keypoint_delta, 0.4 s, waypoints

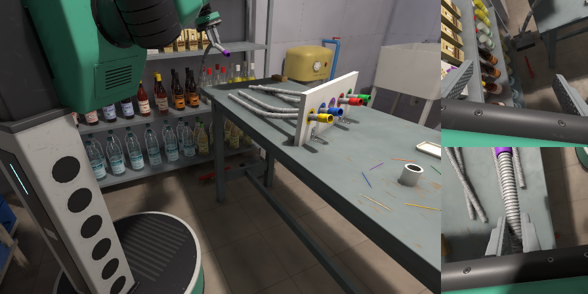R -25 111 1150, 34 90 -27, -91 24 -34, 18. L -462 -73 1251, 66 68 32, 3 40 -91, 110. Camera 1148, -2 50 87, 100 3 0

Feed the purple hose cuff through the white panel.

R602502512477505489509496503 L501500500499500501499499500
